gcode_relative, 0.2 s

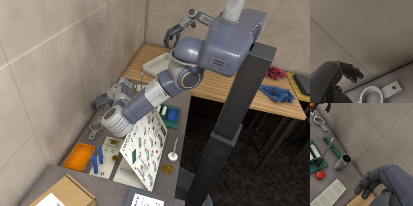R 422 -400 1157, 0 0 -100, 71 70 0, 27, tips 15 26 124, 24 68 126, 6 68 125, -10 40 66, -22 39 60. L 512 167 937, 3 -6 -100, -89 -45 0, 89, tips 15 5 124, 24 -98 125, 7 -99 125, -10 -40 66, -21 -39 60. Base. Camera -123 825 1744, 34 -69 -63, -85 -52 10

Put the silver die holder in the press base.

T2 G91 G1 X5.8 Y12.7 Z-12.2 A1.1 B0.5 C8.0 S88.5
